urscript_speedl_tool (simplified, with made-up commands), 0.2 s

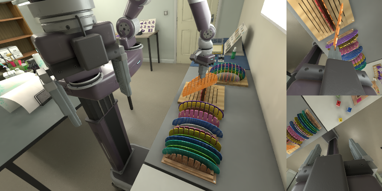R -94 137 190, 0 100 1, -75 0 -66, 94. L 280 375 662, 1 100 0, 40 -1 -92, 2. Base. Camera 613, -8 58 81, 99 13 0

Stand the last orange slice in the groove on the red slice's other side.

right: speedl(in_tool([0.000, 0.000, 0.000, 0.00, 0.00, 0.00]), a=5)
right: rq_move(0)
left: speedl(in_tool([0.179, -0.168, 0.003, 0.01, 0.01, -1.15]), a=5)
left: rq_move(255)
set_base([0.000, 0.000, 0.00])
